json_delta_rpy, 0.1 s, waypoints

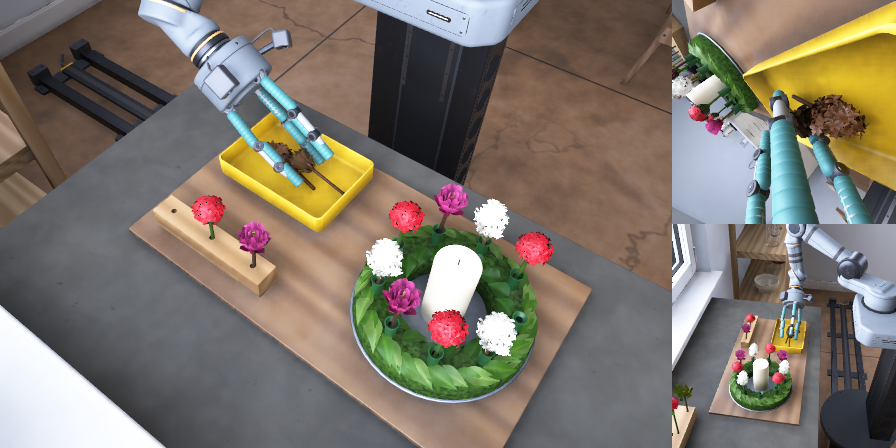R 421 59 56, 2 85 -53, 19 -53 -83, 56. Camera 868 420 681, -48 -34 -81, -59 81 1

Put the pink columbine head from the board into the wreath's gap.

{"arm": {"position": {"x": 21.9, "y": 6.7, "z": 37.1}, "rotation": {"roll": -12.6, "pitch": -0.2, "yaw": -0.3}, "grip": 0.47}}
